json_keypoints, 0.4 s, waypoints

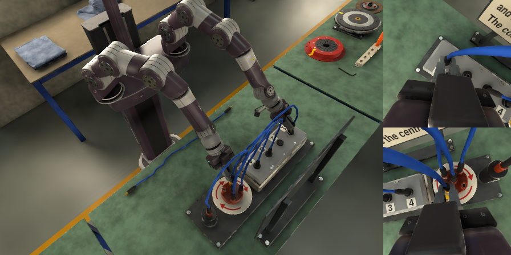R 623 -55 154, 64 -6 -77, -10 -100 0, 14. L 649 312 151, 58 27 -77, 42 -91 0, 14. Base. Camera 875 -389 1066, -48 35 -81, 68 72 -9
{"right": {"points": [546.9, -47.5, 246.7, 624.8, -37.5, 154.4, 621.5, -71.6, 154.2]}, "left": {"points": [580.4, 279.7, 244.2, 656.6, 296.1, 151.4, 642.4, 327.2, 151.5]}, "base": [0.0, 0.0, 0.000]}

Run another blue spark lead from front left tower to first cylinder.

{"right": {"points": [546.6, -48.0, 235.6, 623.9, -44.9, 143.3, 621.9, -65.0, 143.2]}, "left": {"points": [579.2, 278.5, 232.7, 652.9, 302.0, 140.4, 644.4, 320.3, 140.5]}}
